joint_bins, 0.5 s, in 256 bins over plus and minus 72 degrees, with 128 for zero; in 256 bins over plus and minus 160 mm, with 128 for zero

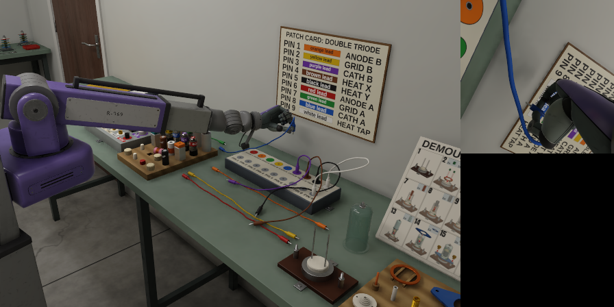R joints 24 74 125 -141 -16 61, 756 -384 169, 33 -94 -13, 94 32 8, 0, tips 19 37 104, 19 58 104, 7 32 70, -8 28 65, -17 31 56. Torso joints 714. Base. Camera -435 -1044 708, 70 56 -43, 63 -78 1

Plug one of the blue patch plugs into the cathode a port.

135 122 119 119 126 137 0 128 128 128 128 128 128 128 128 128 128 128 128 128 128 128 128 128 128 128
